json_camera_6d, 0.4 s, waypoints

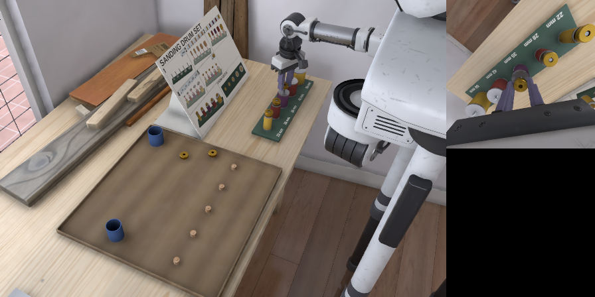R 215 -223 1436, -2 71 70, -79 42 -44, 27. Base. Camera 952, 1 -71 -70
{"arm": {"position": [0.215, -0.223, 1.436], "rotation": [0.608, 0.565, -0.558, -0.793, 0.419, -0.441], "gripper": 0.027}, "base": [0.000, 0.000, 0.000]}

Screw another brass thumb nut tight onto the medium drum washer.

{"arm": {"position": [0.215, -0.215, 1.445], "rotation": [0.609, 0.565, -0.557, -0.793, 0.419, -0.442], "gripper": 0.000}, "base": [0.000, 0.000, 0.000]}
